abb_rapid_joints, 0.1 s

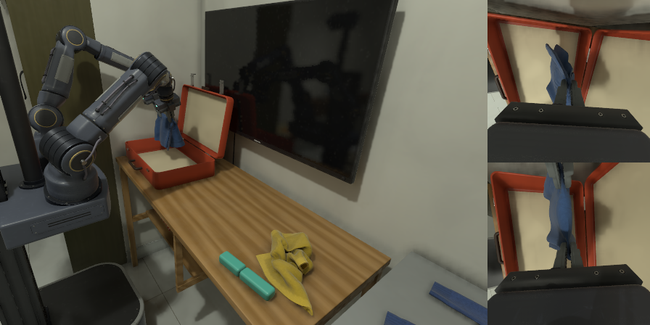R joints -18 54 33 71 -47 54 -30, 556 144 245, 30 33 -89, 95 -6 30, 7. L joints -8 26 -16 86 -6 50 81, 563 269 244, 30 -10 -95, 95 -5 30, 7. Torso joints 494. Base. Camera -46 -1067 581, 62 68 -39, 75 -66 6
T_ROB_R: MoveAbsJ [-18.4,54.0,32.8,71.0,-47.2,53.6,-30.2], vmax, fine, tool0;
T_ROB_R: g_MoveTo 7.2;
T_ROB_L: MoveAbsJ [-8.0,25.9,-15.8,86.2,-6.4,50.1,81.3], vmax, fine, tool0;
T_ROB_L: g_MoveTo 7.4;
Set_torso [494.4];
Set_base [0.0,0.0,0.0];

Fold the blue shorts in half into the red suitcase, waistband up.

T_ROB_R: MoveAbsJ [-19.5,54.8,29.7,73.5,-51.3,47.7,-27.2], vmax, fine, tool0;
T_ROB_R: g_MoveTo 6.2;
T_ROB_L: MoveAbsJ [-5.7,26.7,-15.1,89.3,-5.0,42.0,78.8], vmax, fine, tool0;
T_ROB_L: g_MoveTo 6.1;
Set_base [-0.1,-0.1,0.0];
